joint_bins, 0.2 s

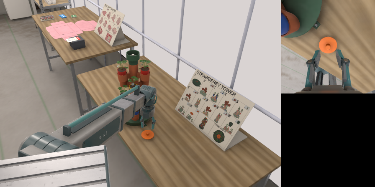R joints 38 74 91 91 0 -74 -13, 538 -378 781, 0 0 -100, -42 -91 0, 46. Torso joints 694. Base. Camera -430 -174 1729, 79 -14 -59, -18 -98 -2

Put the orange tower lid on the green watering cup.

128 128 128 128 128 128 128 123 128 128 128 128
